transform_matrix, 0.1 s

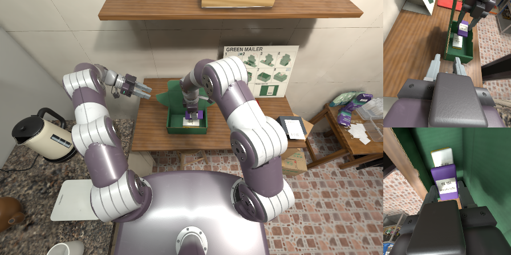R 484 -15 116, 5 -12 -99, 100 -2 5, 52. L 556 222 191, -1 -83 -56, -100 0 1, 34. Base. Head 0 60. Camera 10 3 792, 50 0 -87, 0 -100 0
right matrix: 0.028 0.998 0.052 0.484 0.993 -0.022 -0.119 -0.015 -0.117 0.055 -0.992 0.116; gripper: 0.052
left matrix: 0.011 -1.000 -0.008 0.556 -0.559 0.001 -0.829 0.222 0.829 0.014 -0.559 0.191; gripper: 0.034
base: 0.000 0.000 0.000
head: -0.001 1.048

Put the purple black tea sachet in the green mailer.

right matrix: 0.027 0.998 0.053 0.487 0.994 -0.021 -0.108 0.000 -0.107 0.056 -0.993 0.071; gripper: 0.050
left matrix: 0.011 -1.000 -0.009 0.556 -0.559 0.001 -0.829 0.222 0.829 0.014 -0.559 0.191
